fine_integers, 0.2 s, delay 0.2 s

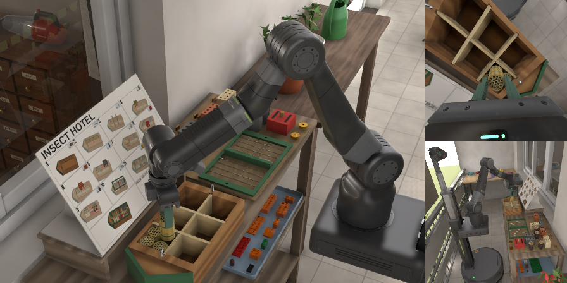R 487 334 979, 0 0 -100, -69 72 0, 36. Base. Camera -94 1282 1995, 35 -74 -58, -90 -43 0
48750,33376,97946,11656,-29147,54,3618,0,0,0

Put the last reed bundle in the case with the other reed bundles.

48712,33406,94703,11653,-29154,50,3183,5,-14,2
